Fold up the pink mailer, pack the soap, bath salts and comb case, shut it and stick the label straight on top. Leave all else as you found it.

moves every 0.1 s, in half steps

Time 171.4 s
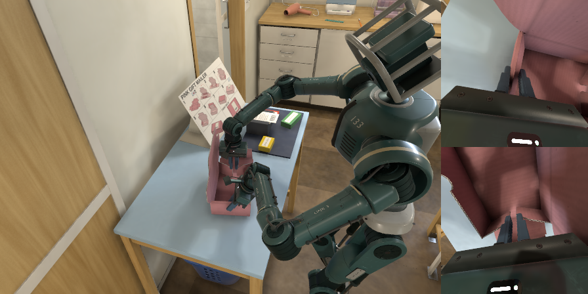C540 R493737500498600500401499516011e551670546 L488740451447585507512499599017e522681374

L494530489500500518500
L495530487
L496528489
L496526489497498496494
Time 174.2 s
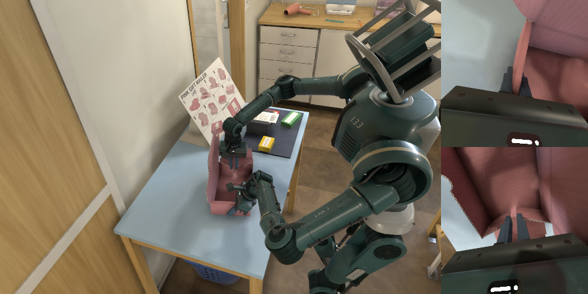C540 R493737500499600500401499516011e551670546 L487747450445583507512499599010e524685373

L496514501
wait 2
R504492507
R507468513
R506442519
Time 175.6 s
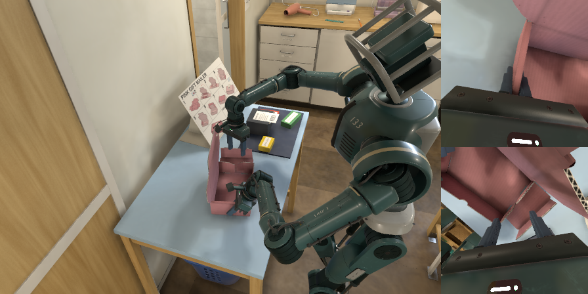C540 R497722509498599487435509576066e560666558 L487747450445583507512499599010e524685373

R503494514489566496534
R503494516489566496500
R501494516487566497500e530500525
R502496518485562497500e530498525
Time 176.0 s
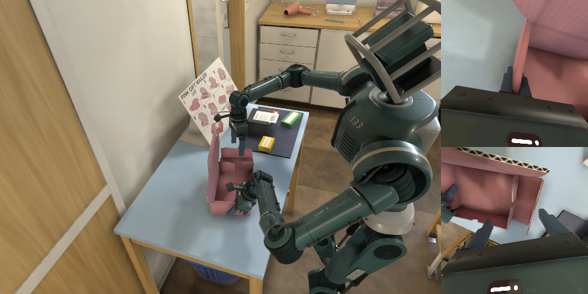C540 R498720512492598480480518596100e565667563 L487747450445583507512499599010e524685373

R500500522481556498500
R499512535465538497500
R495524548449518500500
R494530560440504504500
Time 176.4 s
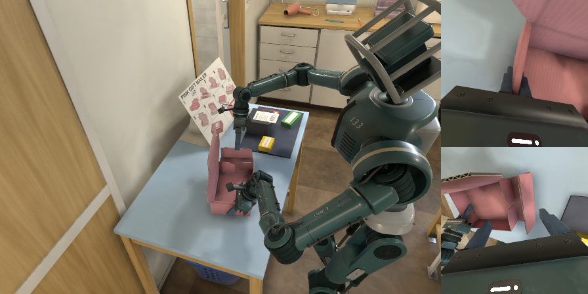C540 R498722519486590459508542590100e575670569 L487747450445583507512499599010e524685373

R493534557438498509500
R489552508461500508500
R489572455486500503500
R489568427
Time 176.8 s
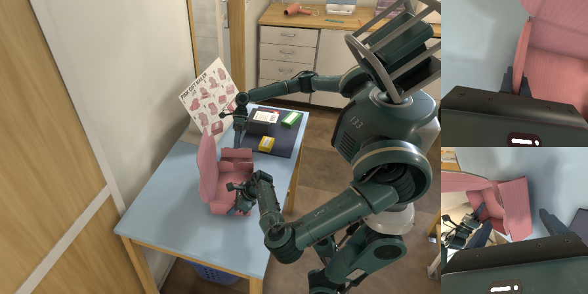C540 R497733521483574435505567574100e579680567 L487747450445583507512499599010e524685373

R492552430e479522476
R493510444
R494468458
R494452458496500501500
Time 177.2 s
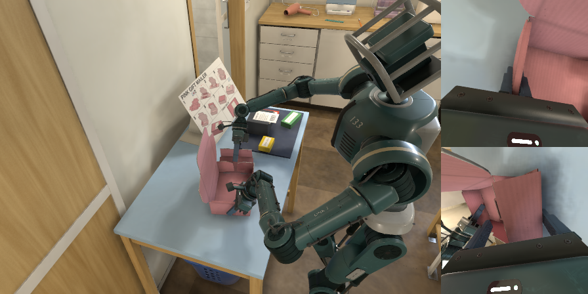C540 R495736509483574435505567574101e576682564 L487747450445583507512499599010e524685373

R494456458490500502491
R493466456478498502500
R494480462472498504482
R496494478
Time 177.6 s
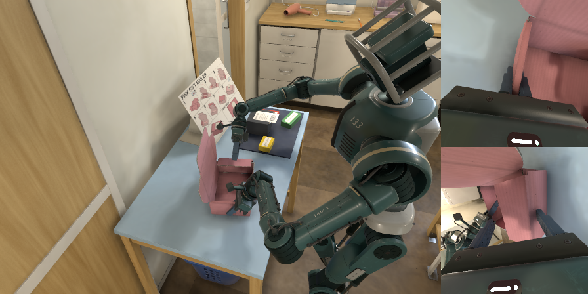C540 R494728500482564426503576565083e575683563 L487747450445583507512499599010e524685373

R497506495498500500486
R498512498504500499500
R500514500504500499483
R500516500510500498500
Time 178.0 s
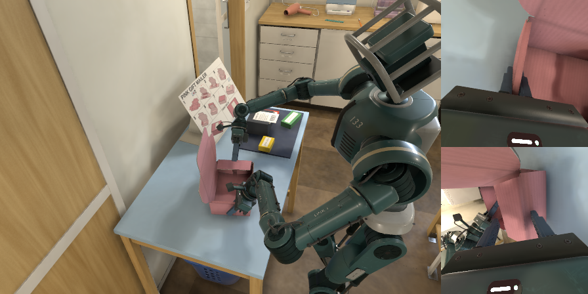C540 R494730501481566427504575566062e575683562 L487747450445583507512499599010e524685373

R500518498518500496488
R499520496533500493500
R498520492547502492494e464464493
R499522494556504497500e459460490
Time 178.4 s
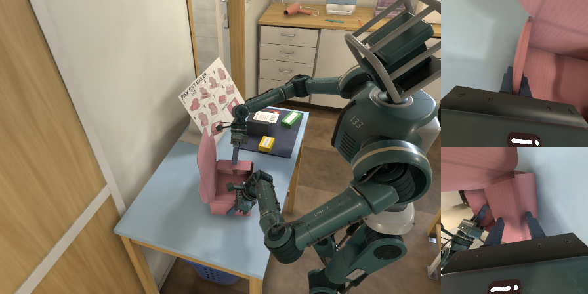C540 R494733502484582445507556582045e571678562 L487747450444583507512500599010e524685373

R497522495557506501494
R496526499555508507500
R496526499550508514490
R495526503541506522500
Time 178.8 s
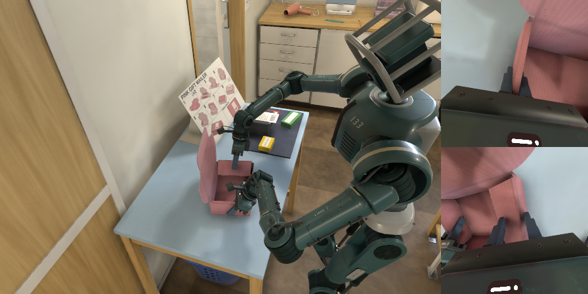C540 R494736502477596484510519598038e563673558 L487747450444583507511500599010e524685374

R493534507532506526490
R493546514528506529485
R489556518525506532477
R488562523521506531500
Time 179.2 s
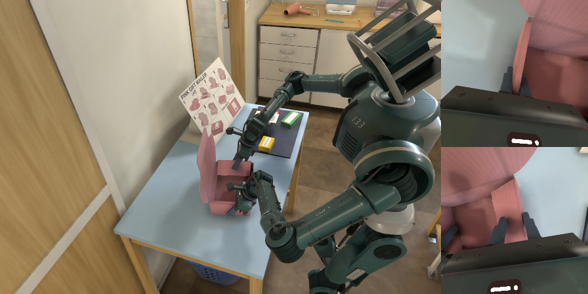C540 R493735502454589500510505599036e564674559 L487747450444583507511499599010e524685374

R491570528515506525500
R492508502499500496510 L492506502500500498500
R492508502499500486500
R491506494501498496506
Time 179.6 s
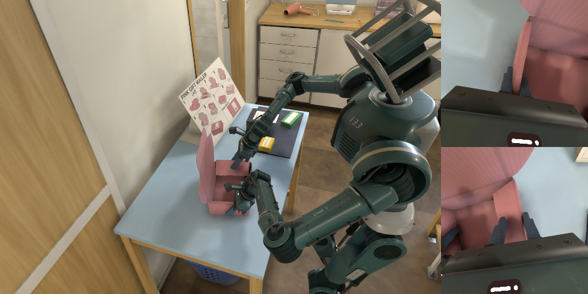C540 R492735502448585500510506599039e566675560 L486747450446584506510499599010e524685374

L504506499
hold
hold
R498506500515504501500 L500516502499502504500
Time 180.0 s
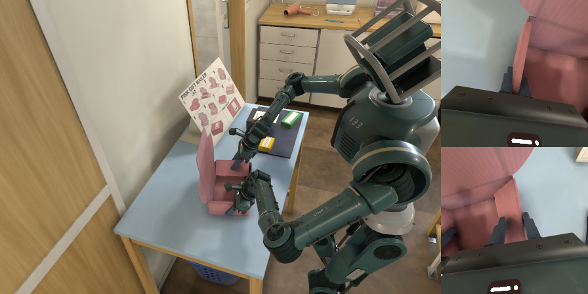C540 R492736502448586502510504599036e565675559 L486747450445584506510499599009e524685374

R496512503527506503494 L498524502500502508500
R496516503525504501500 L500526502499500506500
R496522501515502501494
R496524501
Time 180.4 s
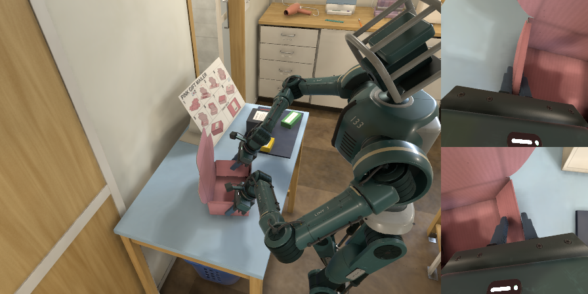C540 R492737504447583518514488598027e561677555 L485747450443582506510499599010e524685374

R498524498498500500495
R500524498
R500526498 L502526502
hold
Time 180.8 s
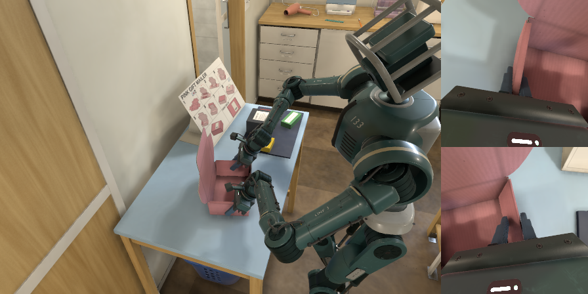C540 R492738504446582517514488598026e562678555 L485747450443582506510499599010e524685374

R502522498497500496496
L502526502
hold
hold
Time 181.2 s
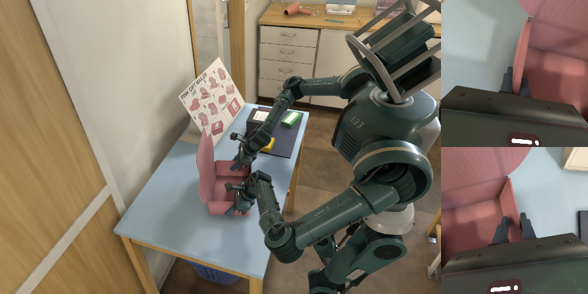C540 R492739504446582516514490598026e562678555 L485747450444582506510499599010e524685374

hold
hold
hold
hold
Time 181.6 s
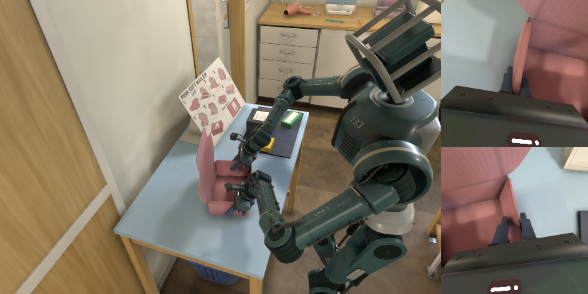C540 R492739504446582517514490598025e562678555 L485747450444582506510499599010e524685374

hold
hold
hold
R501512496495498497500 L502528502
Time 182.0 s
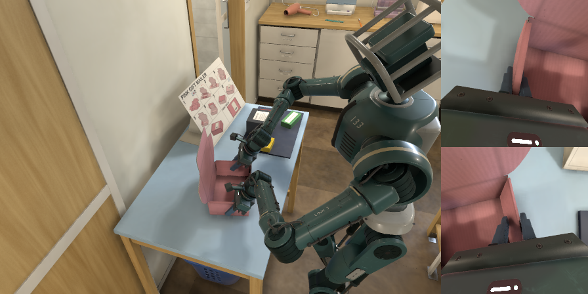C540 R492739504446582517514490598025e562678555 L485747450444582506510499599010e524685374

R499508496489496498500 L502530502
R499504496485496499500e513492516 L502532502
R499500496486496501503 L502534502499500504504
hold
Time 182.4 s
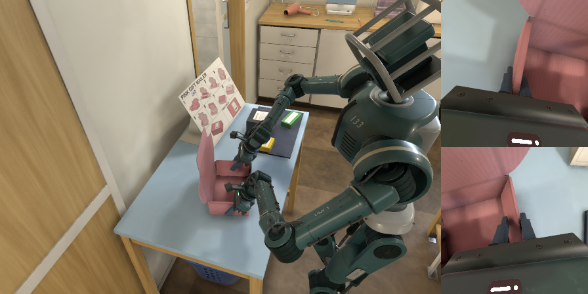C540 R492739503445583507511499599028e565677558 L485747450444582506510499599010e524685374

R498502502498500498500
R498502502500500498497
R496502503500500500500 L500532498495500507518
L501532494485500507500
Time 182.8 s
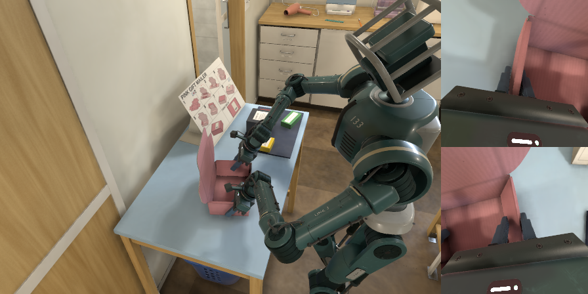C540 R492739503445584506511500599026e565677559 L486747450445583507511499599023e524685374

L500530490477500509500
L500530488473500510500
L500528488473498510500
L500528492481498508500
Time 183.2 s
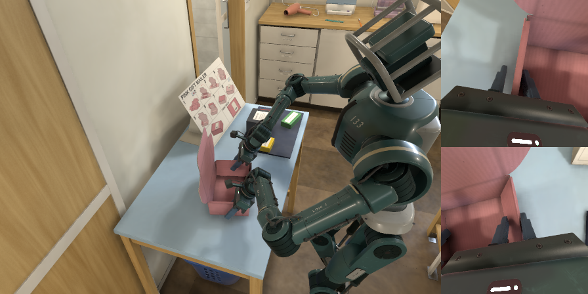C540 R492739504445583506511500599026e565677559 L485747448443582494512515598033e523685379

hold
L501530496
hold
hold
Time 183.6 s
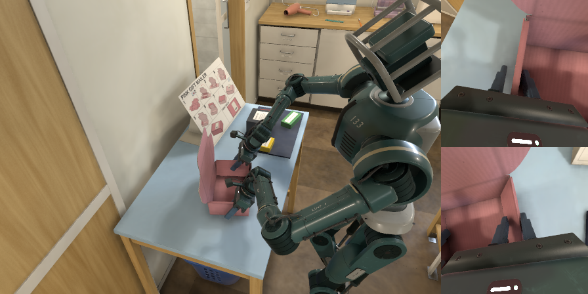C540 R492739504445583506511500599026e565677559 L485747448443582493512517598032e523685379

hold
hold
R496506501
hold
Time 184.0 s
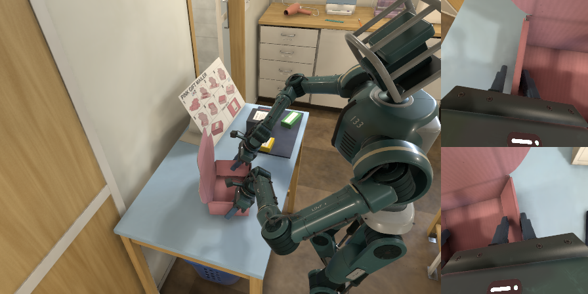C540 R492739504445583506511500599026e565677559 L485747448443582493512517598032e523685380

R496506501
hold
hold
R496508503500500500497 L501526496
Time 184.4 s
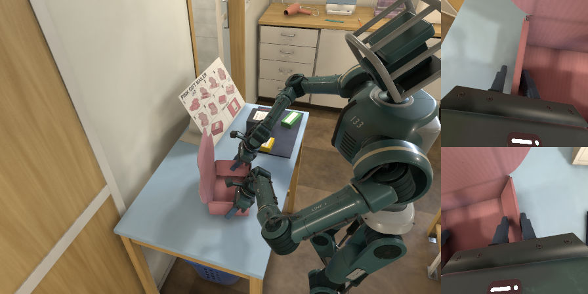C540 R492739504445583506511500599026e565677558 L485747448443582493512517598032e523685380

R495512503500500502494 L501524496
R497514505
R497516505500500500494
R497518507
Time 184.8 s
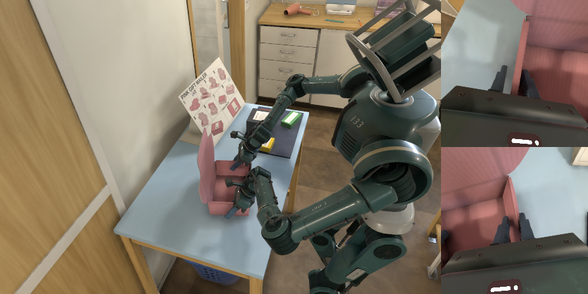C540 R491740504444583506510500599021e566677559 L485747448443582492512518598032e523685380

R497520507500500500492
R498522509
hold
R497520507
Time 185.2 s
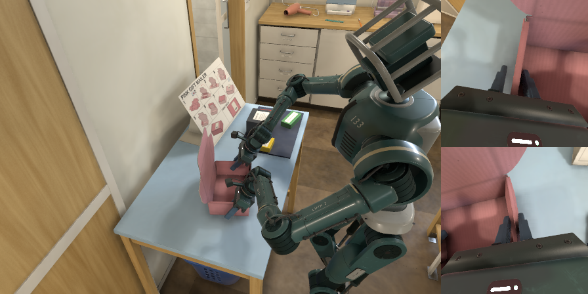C540 R492740505443582505510500600017e567678559 L485747448443581492512518598032e523685380

hold
hold
hold
hold
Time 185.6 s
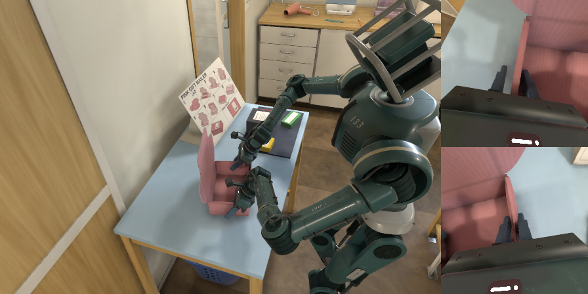C540 R491741505443582505510500600016e567678559 L485747448443581492512518598032e523685380

hold
hold
hold
hold
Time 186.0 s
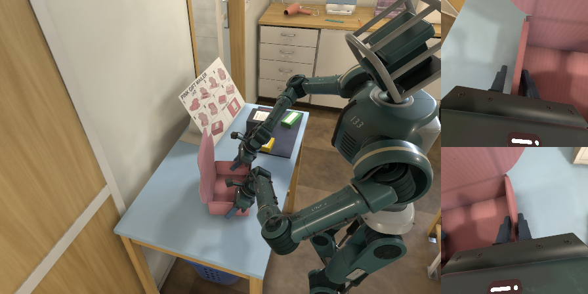C540 R491741505443582505510500600016e567678559 L485747448443581492512518598032e523685380

hold
hold
hold
hold
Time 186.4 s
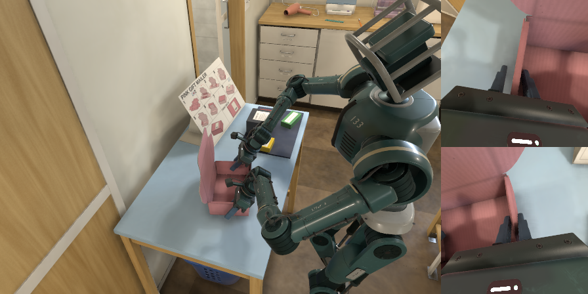C540 R491742505443582505510500600015e567678559 L485747448443581492512518598032e523685380

hold
hold
hold
R497516507502502500500
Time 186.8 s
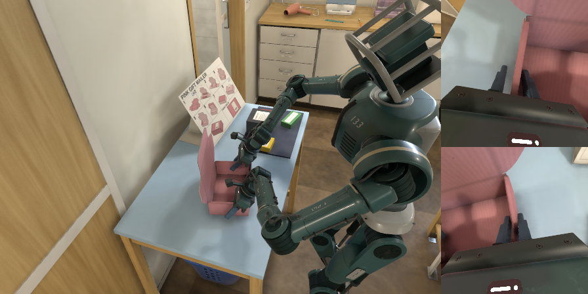C540 R491742505443582505510500600015e567678559 L485747448443581492512518598032e523685380

R496524509
R492530510500500500500
R492530510
hold
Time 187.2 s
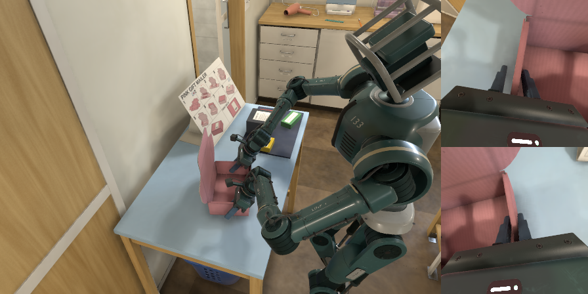C540 R490745505442581505510501600015e567680558 L485747448442581492512518598032e523685380

R496516509502502500493
hold
hold
hold
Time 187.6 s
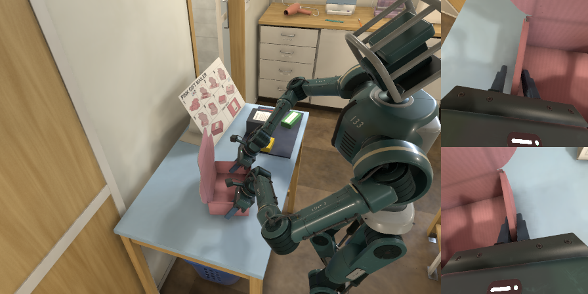C540 R490746506442581505510501599010e567680558 L485747448442581492512518598032e523685380

hold
hold
hold
hold
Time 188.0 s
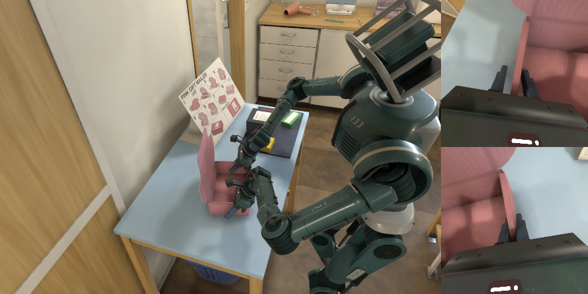C540 R490746506442581506510501599009e567680558 L485747448442581492512518598032e523685380

hold
hold
hold
hold
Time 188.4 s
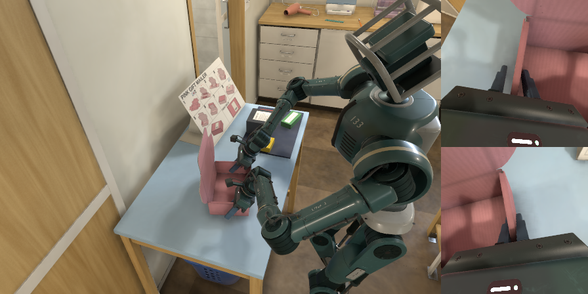C540 R490746506442581506510500599009e567680558 L485747448442581492512518598032e523685380

hold
hold
R498516502
R498526500
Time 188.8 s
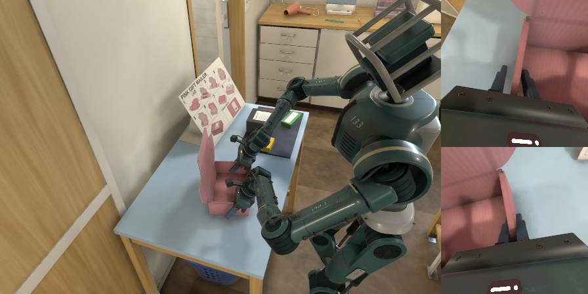C540 R490746506442581506510500599009e567681558 L485747448442581492512518598032e523685380

R498536500
R498542500
R498542500
R498538500500500498504
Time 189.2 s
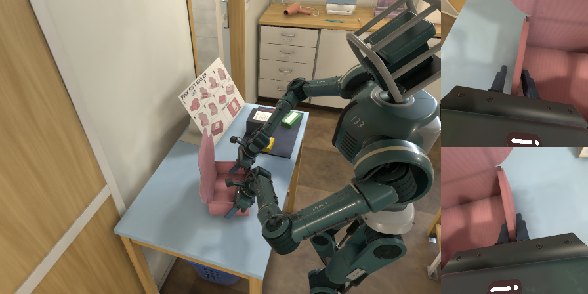C540 R490748506443582506511500599010e567681557 L485747448442581492512518598032e523685380

hold
R496532501502500502518
R495530507513500502500
R496530511523500501500e484508481
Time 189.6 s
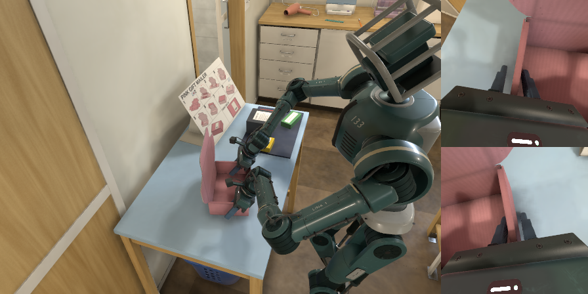C540 R490748506445583508510497599031e566681557 L485747448442581492511518598032e523685380

R497528515527502503500
R497528513525502503500
R496528509517502503500
hold
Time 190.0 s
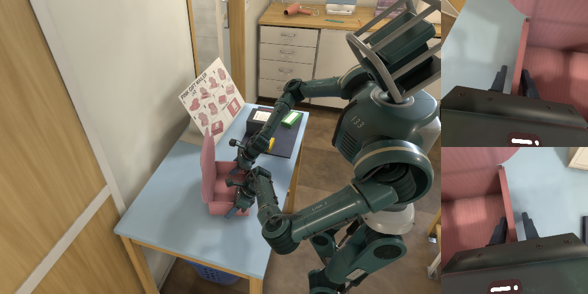C540 R490748508445581519509483598032e563680554 L485747448442581492511518598032e523685380

hold
hold
hold
R496518499495502505503 L500514502507498505503
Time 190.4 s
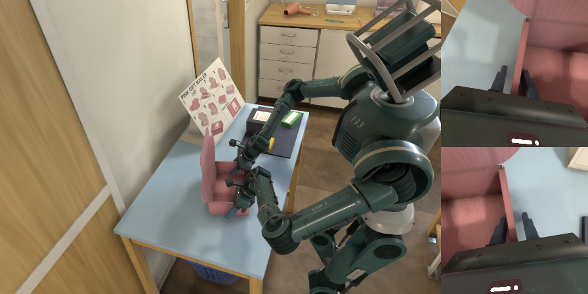C540 R490748508445581519509483598032e563680554 L485747448442581492511518598032e523685380

R495506495485502505500 L501504506519498502500e504500479
R498488490478504502500 L504488507522500500500
R498470492479504498500 L506470507521500494500
R505452493485502489500 L507454507513498485500
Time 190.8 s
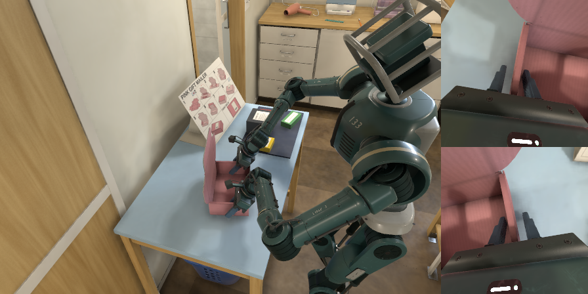C540 R490745506446584508511497599035e565679557 L486744449445584503511503599035e523683374

R510444498493500477525e485456507 L509446502503498475525
R506444499496500468500 L506446501498500470500
R502446498495500466500 L500446500498500468500
R500444500497500466500 L500444500497500466500
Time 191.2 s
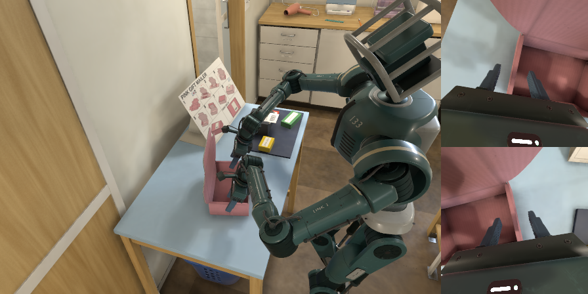C540 R491733506465593504511500599060e561670558 L487732449464593504511500599060e520677374

R507448507498498468510 L501444494499504467490e486464501
R539466539500488478500 L499444464511524475500
R569484576502476489500 L495440434525540483500
R586496593503468493500e591478577 L494446432529532484500
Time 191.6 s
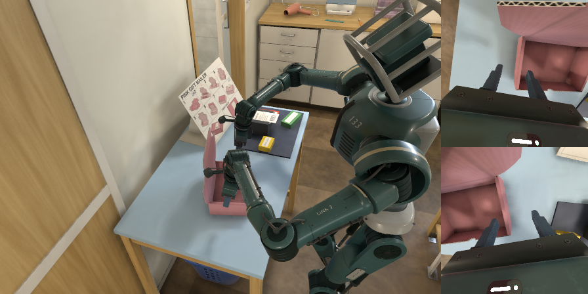C540 R499724514480598502501499600070e565665563 L487719442483597515526489596050e521670363

R589500594503464493500e598474570 L493452446530514478490
R587502595502464491500 L490458469528492468500
R589504598502462491500 L487462484526474458500
R589504596502462491500 L485466495523462452500
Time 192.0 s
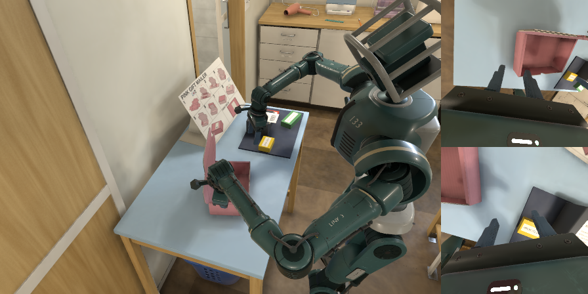C540 R518724535485599499474497597070e588660577 L485709434504593536518464591040e526668353

R587502595502462491500 L484468501521454451500
R587502595504460491500 L482468504520452449500
R587502597504460491500 L480466504520454449500
R589502596502462491500 L478464504520454449500
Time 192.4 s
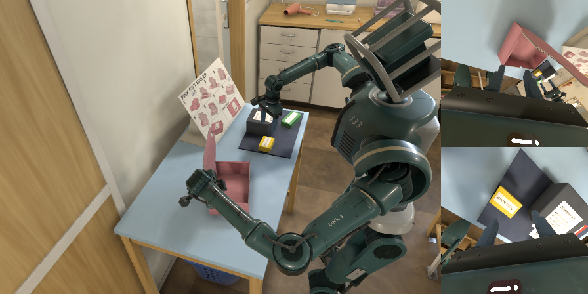C540 R538724556492600498447497585070e611654582 L481701435522581555471452583040e525669356

R587502597502462491500 L478464504520452449500
R587504597503464493500 L478464504520452449500e504506497
R585508595503470493500 L476464505521454451500e505504493
R582514591503476495500 L472464504521454451500e507506493
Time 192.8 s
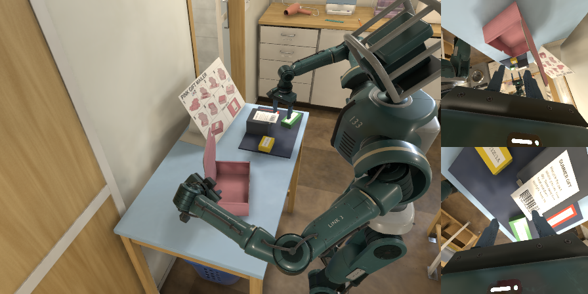C540 R557725576497600499427499569070e629648580 L476693436527561575428461557040e525670356

R576518584501482496500 L472464504521452451500
R558514562502488498500 L472464502521452451500
R534510538e521498494 L471464500521454451500
R516506517 L476472501518464460500
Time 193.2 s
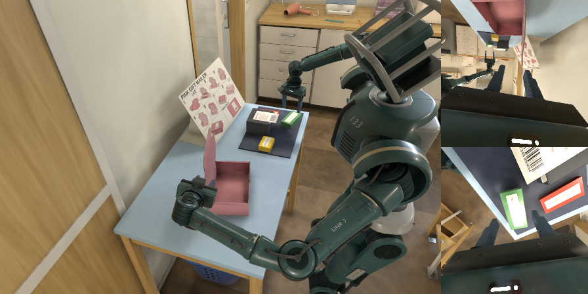C540 R569728590499600500421499561070e638645578 L470684436516539591403487523040e528672353

R503502505 L482480502513474473500
R500502502500500498500 L490488500505486487500
hold
R500500500
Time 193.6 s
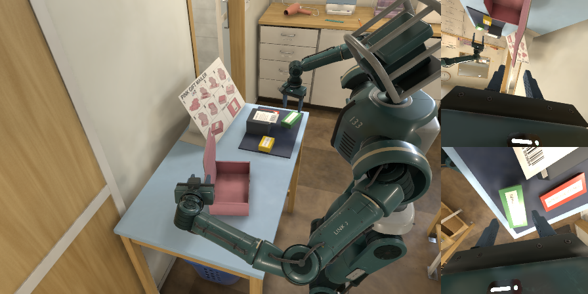C540 R570729591500600500421500561070e638645578 L468681436510532594401500510040e529673351

hold
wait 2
R502500500 L502500502
R502498500
hold
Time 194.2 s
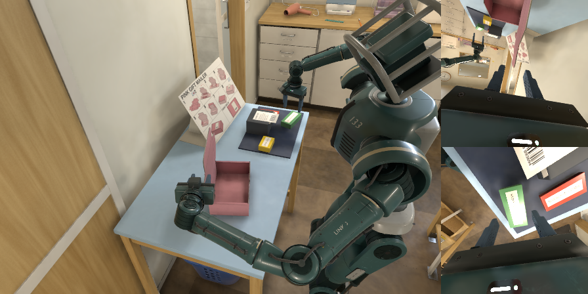C540 R570728591500600500421500561070e638645578 L468681436510532594401499511040e529673351

hold
hold
R500522502
R501546504500502500500
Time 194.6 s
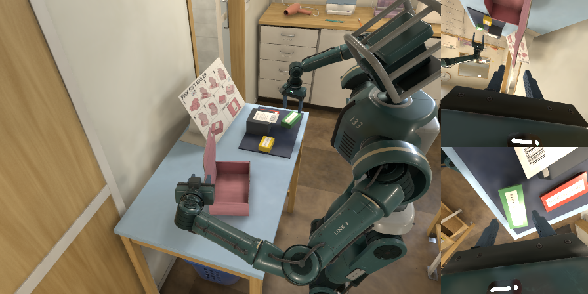C540 R570731591500600500421500562070e638645578 L468681436510532594401499511040e529673351

R500570502
R500578500
R502564500
R500544500502500500474
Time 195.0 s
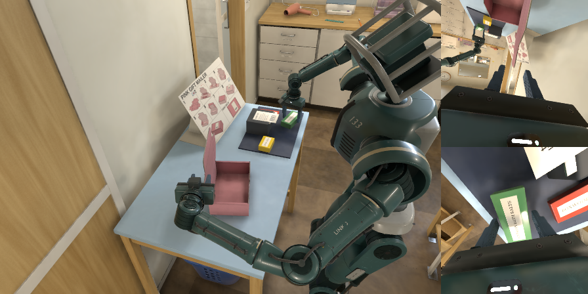C540 R570746592500600500422500562069e631648580 L468681436510532594401499511040e529673351

R500522500
hold
hold
R500496500
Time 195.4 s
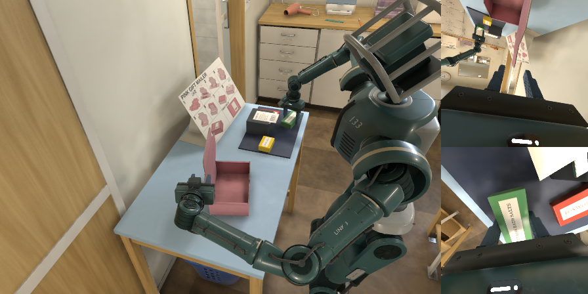C540 R570748592500600500422500562056e630649580 L468681436510532594401499511040e529673351

R500482500
R500462500
R500440500
R500426500
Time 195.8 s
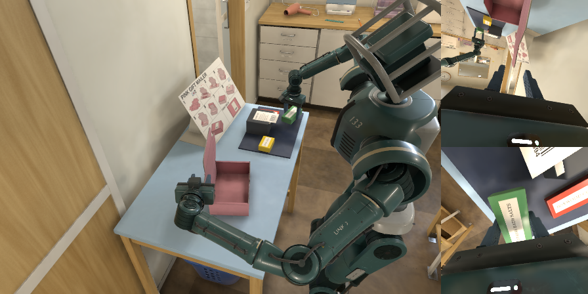C540 R570738592500600501422500562056e634647579 L468681436510532594401499511040e529673351

R500420500
R494422493500502500500
R471446457500508500500
R444470417500516500500
